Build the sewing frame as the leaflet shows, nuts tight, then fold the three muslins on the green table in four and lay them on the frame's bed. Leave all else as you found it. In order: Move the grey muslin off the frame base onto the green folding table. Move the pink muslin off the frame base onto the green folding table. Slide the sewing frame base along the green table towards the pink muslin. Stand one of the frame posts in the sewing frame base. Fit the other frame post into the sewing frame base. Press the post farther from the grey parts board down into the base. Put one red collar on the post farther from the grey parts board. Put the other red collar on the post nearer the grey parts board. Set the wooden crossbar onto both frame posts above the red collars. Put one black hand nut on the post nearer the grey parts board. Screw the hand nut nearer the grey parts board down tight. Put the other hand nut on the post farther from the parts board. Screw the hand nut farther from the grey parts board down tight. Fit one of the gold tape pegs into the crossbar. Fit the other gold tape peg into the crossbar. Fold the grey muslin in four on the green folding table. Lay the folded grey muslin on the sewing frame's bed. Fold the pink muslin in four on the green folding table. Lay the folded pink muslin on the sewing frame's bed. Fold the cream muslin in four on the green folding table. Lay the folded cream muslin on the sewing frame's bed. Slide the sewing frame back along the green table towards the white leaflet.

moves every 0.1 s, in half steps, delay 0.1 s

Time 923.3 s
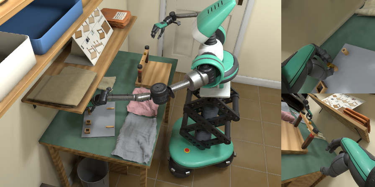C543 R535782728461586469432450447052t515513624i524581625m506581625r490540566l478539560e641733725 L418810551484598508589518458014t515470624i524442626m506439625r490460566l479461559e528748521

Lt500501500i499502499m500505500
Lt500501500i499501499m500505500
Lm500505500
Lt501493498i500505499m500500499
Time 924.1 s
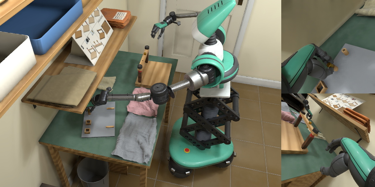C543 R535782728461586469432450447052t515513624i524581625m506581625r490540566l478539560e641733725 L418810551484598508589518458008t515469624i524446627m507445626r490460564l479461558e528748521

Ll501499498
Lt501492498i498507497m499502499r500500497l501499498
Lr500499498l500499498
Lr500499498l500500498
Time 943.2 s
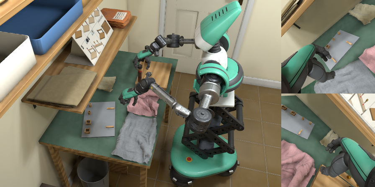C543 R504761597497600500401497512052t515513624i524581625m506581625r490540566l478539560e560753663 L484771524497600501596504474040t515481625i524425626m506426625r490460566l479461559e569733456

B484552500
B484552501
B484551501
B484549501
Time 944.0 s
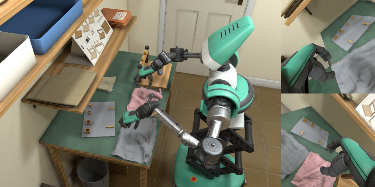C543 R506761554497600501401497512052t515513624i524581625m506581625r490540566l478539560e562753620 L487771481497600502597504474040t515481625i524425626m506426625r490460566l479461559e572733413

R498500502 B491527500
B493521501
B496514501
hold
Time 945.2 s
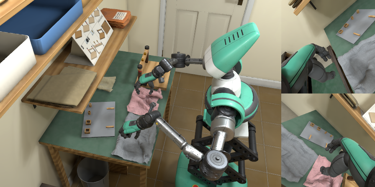C543 R507761539497600501401497512052t515513624i524581625m506581625r490540566l478539560e563753606 L488771467497600501597504474040t515481625i524425626m506426625r490460566l479461559e573733399

E508496
E519490
E526487
E521489
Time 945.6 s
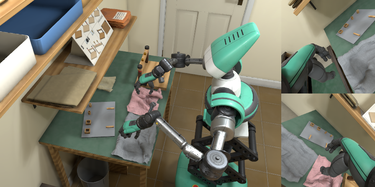C543 R507761540497600501401497512052t515513624i524581625m506581625r490540566l478539560e563753606 L488771467497600501597504474040t515481625i524425626m506426625r490460566l479461559e573733399

hold
hold
hold
hold
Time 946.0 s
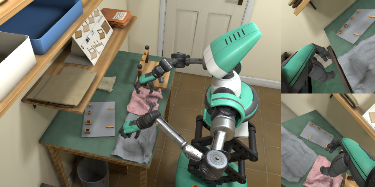C543 R507761540497600501401497512052t515513624i524581625m506581625r490540566l478539560e563753606 L488771467497600501597504474040t515481625i524425626m506426625r490460566l479461559e573733399

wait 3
Lt500504501i500495501m500497501r500500502
Lt500514501i499485501m500489501r500501515l501503507
Lt500524500i498475500m499478501r498490540l501499528
Lt500526498i498475498m498476501r496456553l497473547
Lt500519497i498484497m498478498r496441540l492443539
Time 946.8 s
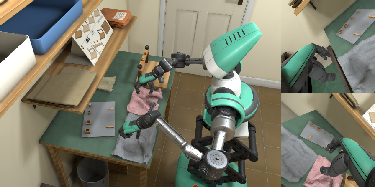C543 R507761540497600501401497512052t515513624i524581625m506581625r490540566l478539560e563753606 L488771467497600501597504474065t515493626i523410627m506415627r490461583l480464569e573733399

Lr499446516l492443517
Lm500494498r501474501l496462497
Lr501486498l500483493
Ll500490495
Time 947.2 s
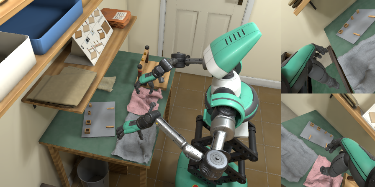C543 R507761540497600501401497512052t515513624i524581625m506581625r490540566l478539560e563753606 L488771467497600501597504474096t515512623i521395624m504394625r487399623l472406607e573733399

Rt500497501i499504501m500502501r500500502
Rt500489501i499513501m499509501r500497513l501498506
Rt500480500i498517501m498518501r498514542l501502528 Ll500499499
Rt500479498i498516499m498522500r497543554l497527547
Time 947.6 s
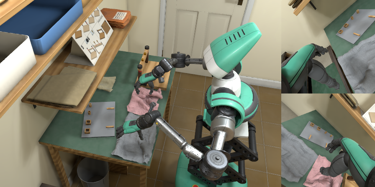C543 R507761540497600501401497512060t515510625i523586626m506583626r490539569l479539561e563753606 L488771467497600501597504474096t515512623i521395624m504394625r487393622l472396603e573733399

Rt500485497i498513497m498517499r497567539l492559538
Rr499554515l492559516
Rr501525501l496538497
Rr500510498l500515494
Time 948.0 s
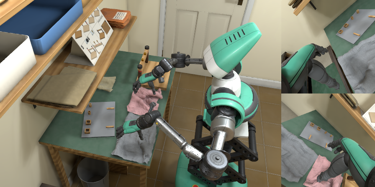C543 R507761540497600501401497512096t515489623i521601626m504605626r487597623l472588609e563753606 L488771467497600501597504474096t515512623i521395624m504394625r487393622l473399604e573733399

Rr500504499l501507496
hold
hold
hold
hold
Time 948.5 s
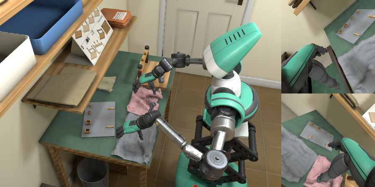C543 R507761540497600501401497512096t515488623i521602625m504606625r487606622l473602603e563753606 L488771467497600501597504474096t515512623i521395624m504394625r487393622l473399604e573733399

hold
hold
hold
Rl499502499
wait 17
Ri500503499
hold
hold
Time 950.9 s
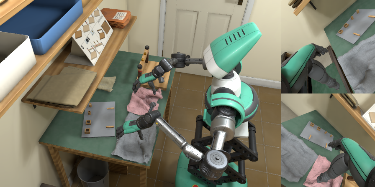C543 R507761540497600501401497512096t515488623i521603625m504606625r487606622l472604602e563753606 L488771467497600501597504474096t515512623i521395624m504394625r487393622l473399604e573733399

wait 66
R500508500t500511502i500494501m500495500r500495500l500496502 L500506500t500490501i500505501m500506500r500506500l500505503
R500518500500502500500i500489501m500489500r500489500l501492504 L500514500t500484501i500511501m500512500r500511500
R500530498500504500500t500510501i500490500m500488500r500489500l501492504 L500526502t500486501i500512500m500513500r500511500
R500540498500504500500t500506500i500494499m500488500r500489500 L498532502t500494500i500508499m500511500r500511500l500503501
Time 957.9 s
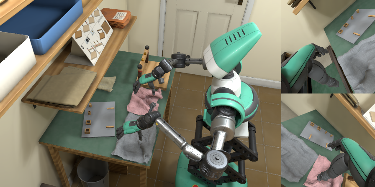C543 R507763540497600500401497512089t515496624i521598627m504601625r487601622l472600604e563754606 L488773467497600501597504474088t515504624i521401626m504399625r487399622l473403606e573733399

R500548498500506500500t500505500i500500499m500495500r500496500l500494502 L498538502t500498500i500501499m500505500r500504500l500502501
R500550498500506500500t500502500m501500500r500496500l500497501 L498542500t500497500i500501500m500501500r500504500l500503501
R502552498500506500500t500510501i500495500m500499500l500497501 L498542502t500499500i500502500m500501500l500503501
R500552498500506500500t500502500i500498500m500498500 L498542502
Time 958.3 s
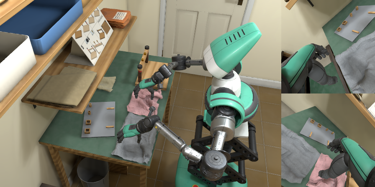C543 R507773539497600501401497516075t515502624i521593626m504592625r487592622l473592608e565759606 L487780468497600501597503474073t515496624i521408625m504409625r487408622l473406607e573734399

R500552498500506500500t500505500m500498500 L500542502
R500550498t500497500i501500500m500499500 L500542500
R500552498500504500500i500499500e510518503 L498540500500502500500
R500552498500506500500t500497500i500499500e510516503 L498542500
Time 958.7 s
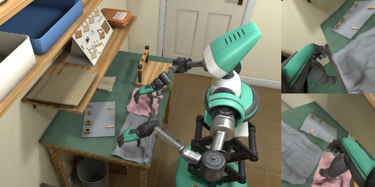C543 R507783539497600501402497520068t515507625i521590626m504590625r488590622l473592608e567764607 L487789468497600501597504474071t515496624i521410625m504410625r487409622l473408608e572735399

R500552500500506500500 L500542500
R500550500 L500542502
R500552500500504500500 L500542500
R500550498 L500542500
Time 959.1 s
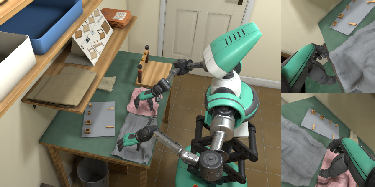C543 R507794539497600501403497523071t515504625i521589626m504590625r488590622l473592608e570767607 L487798468497600501596503473071t515496624i521410625m504410625r487409622l473408608e571736400

R500552498 L500542500
R500550498500502500500 L500542500
R500550500 L500540500
R500544498498502502500e508512500 L500536500
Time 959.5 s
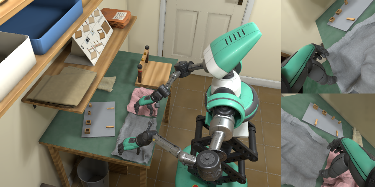C543 R507805538497600501403497525071t515504625i521589626m504590625r487590622l473592608e572772606 L487807468497600501596503473071t515496624i521410625m504410625r487409622l473408608e569737401

R502536500 L502528500
R500524500500502500500 L500518500
R500512500 L500510500
hold
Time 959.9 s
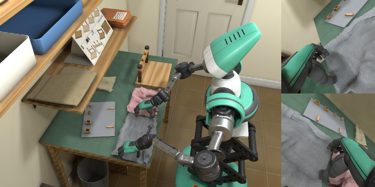C543 R507813538497600501403496526071t515504625i521589626m504590625r487590622l473592608e573774606 L487813468497600501596503474071t515496624i521410625m504410625r487409622l473408608e568738401

hold
hold
R502506500 L500504500
R500516500 L500512500
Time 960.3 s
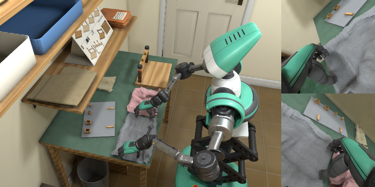C543 R507813538497600501404497526071t515504625i521589626m504590625r487590622l473592608e573774606 L487814468497600501596503474071t515496624i521410625m504410625r487409622l473408608e568738402

R500520500 L500518500
R500520500 L500518500
R500518500 L502516500
R500518500 L502516500
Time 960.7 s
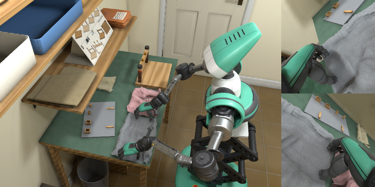C543 R507818538497600501404497526071t515504625i521589626m504590625r487590622l473592608e574775606 L486818468497600501596503474071t515496624i521410625m504410625r487409622l473408608e567739402

hold
R502506500
R500506500
hold
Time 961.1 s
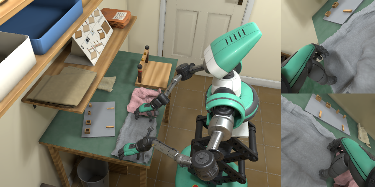C543 R507819538497600501404497526070t515504625i521589626m504590625r487590622l473592608e575776605 L487818468497600501596503474071t514496624i521410625m504410625r487409622l473408608e566739402

Rt500502500i500498500m500497500r500498500l500494501 Lt501496500i500503500m500503500r500502500l500507501
Rt500504500i500496500m500495500r500496500l500492501 Lt501494500i500506500m500505500r500504500l500509501
Ri500496500m500495500r500495500l500493501 Lm500505500r500504500l500508501
Rt500504500i500496500m500495500r500495500l500495500 Lt501493500i500506500m500505500r500504500l500506500
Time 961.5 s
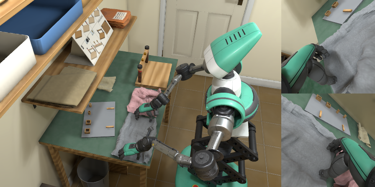C543 R507819538497600501403497526067t515505624i521587626m504587625r488588622l473585609e575776605 L487818468497600501596503474066t514495624i521414625m504413625r487412622l473416609e566739402

Rt501505500i500496500m500495500r500495500l500495500 Li500505500m500505500r500505500l500505500
Ri500496500m500495500r500495500 Lt501493500i500505500m500505500r500505500l500505500
Rt501505500i500496500m500495500r500495500l500495500 Lt501498500i500505500m500505500r500505500l500505500
Rt501506500i500495500m500495500r500495500l500495500 Lt501498501i500505500m500505500r500505500l500505500
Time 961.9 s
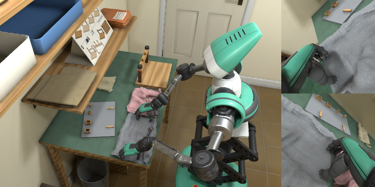C543 R507819538497600501403497526061t514505624i521582626m504581625r488582622l473579609e575776605 L487818468498600501596503474059t514494624i521420625m504419625r487418622l472422609e566739402

Ri500495500m500495500r500495500l500495500 Li500505500m500505500r500505500l500505500
Ri500495500m500495500r500495500l500495500 Li500505500m500505500r500505500l500505500
Rt500502500i500495500m500495500r500495500l500495500 Li500505500m500505500r500505500l500505500
Ri500494500m500495500r500495500l500495500 Lt501498500i500505500m500505500r500506500l500505500
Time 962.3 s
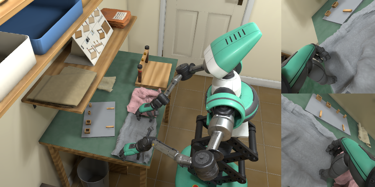C543 R507819538497600501403497526055t515506624i521576626m504575625r488575622l473573609e575776605 L487818468497600501596503473054t514495624i521426625m504425625r487424622l472428609e566739402

Ri500494500m500495500r500494500l500495500 Li500505500m500504500r500506500l500505500
Ri500494500m500495500r500494500l500495500 Li500505500m500505500r500506500l500505500
Ri500494500m500495500r500494500l500495500 Li500505500m500504500r500506500l500505500
Ri500494500m500495500r500494500l500495500 Li500505500m500504500r500506500l500505500
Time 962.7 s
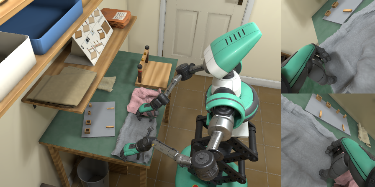C543 R507819538497600501403497526049t514505624i521569626m504568625r488568622l472567609e575776605 L487818468497600501596503474048t514495624i521433625m504431625r487431622l472435609e566739402

Ri500494500m500495500r500494500l500495500 Li500505500m500505500r500506500l500505500
Ri500494500m500495500r500494500l500495500 Li500505500r500506500l500505500
Ri500494500m500495500r500494500l500495500 Li500505500m500505500r500506500l500505500
Ri500494500m500494500r500494500l500495500 Li500505500m500505500r500506500l500505500
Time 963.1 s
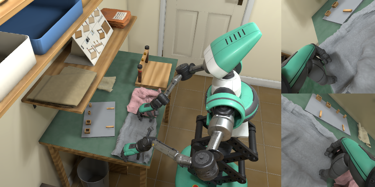C543 R507819538497600501403497526042t514505624i521561626m504562626r488561622l472560609e575776605 L487818468497600501596503474042t514495624i521439625m504437625r487438622l472441609e566739402

Ri500494500m500494500r500494500l500495500 Li500505500m500505500r500506500l501505500
Ri500494499m500494499r500494500l500495500 Li500505500m500505500r500506499l501505500
Ri500493499m500494499r500494500l500495500 Li500505500m500505500r500506499l500505500
Ri500494499m500494499r500494500l501494500 Li500505500m500505500r500506500l500505500
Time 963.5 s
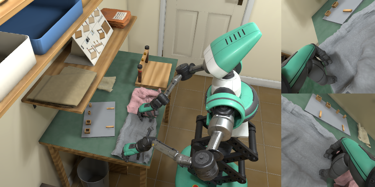C543 R507819538497600501403497526035t514505624i521554625m504557626r488554622l472554609e575776605 L487818468497600501596503473036t514495624i521445626m504443625r487446622l473447609e566739402

Rm500495500r500494499 Li500506499m500505500r500505500
Ri500496499m500495500 Li500506499m500505500r500505500
Rm500495500 Li500505499m500505500
Rt501512501i500501501m500500499r500499500 Lm500505500
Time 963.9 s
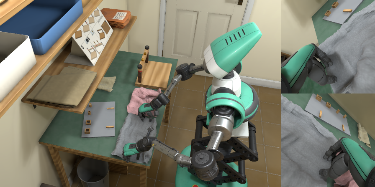C543 R507819538497600501403497526028t514506624i521548624m504550625r487547621l473549609e575776605 L487818468497600501596503473030t514495624i521451625m504448626r487452622l472451609e566739402

Rt501517500i500499500m500499499 Lt501487500i501500500m500501499
Rt501522499i499496499m500498499 Lt501482499i500502499m500502498
Rt501523498i499493498m500495500 Lt501478499i500505498m500504498
Rt500509500i501500500m500500501 Lt501478498i499505498m500504499
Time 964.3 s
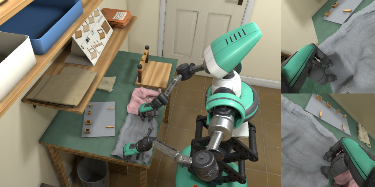C543 R507819538497600501403497526013t515518624i520546624m504548624r487547621l473549609e575776605 L487818468497600501596503474022t515490624i521456623m504451624r487453621l472451609e566739402

Rt500507500i501502501 Lm500504500
Rt501511499i501500500m500499500 Lt500493500i501494502m500501501
Rt501515498i499497499m500496499 Lt501490500i501496502m500498501
Rt501515497 L496506500t501487499i500499501m500500499
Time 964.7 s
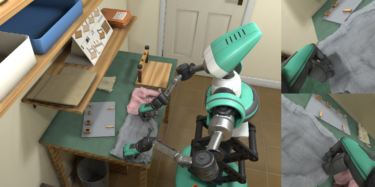C543 R507819538497600501403497526003t515527624i521544624m504547625r487547621l473549609e575776605 L487818468497600501596503474007t515478624i520458623m504454625r487453621l472451609e566739402

Rt501511497 Lt501484498i500501500m500502499
R498502500 L498502500500500500500
Lm500502500
Lt501492498
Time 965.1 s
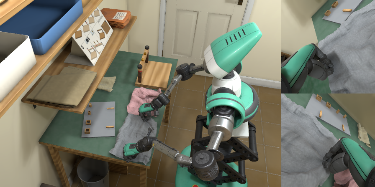C543 R507819538497600501404497526000t515531624i520544623m504544624r487547621l473549609e575776605 L487819468498600501596502474000t515468623i521457623m504455624r487453621l472451609e566739402

R498500500500500500500
R500500500
hold
Rt501510498i500497499
L500494500
L498488500
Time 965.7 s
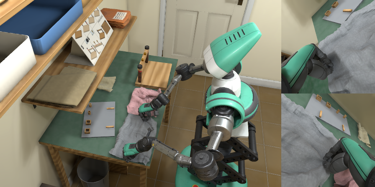C543 R507819538497600501404497526000t515531624i520544623m504544624r487547621l473549609e575776605 L487819468497600501596503474000t515466623i521456623m504456624r487453621l472451609e566739402

L496482500
L496482500
L498488502500500502500
Li500499500m500496500r500496500l500496500
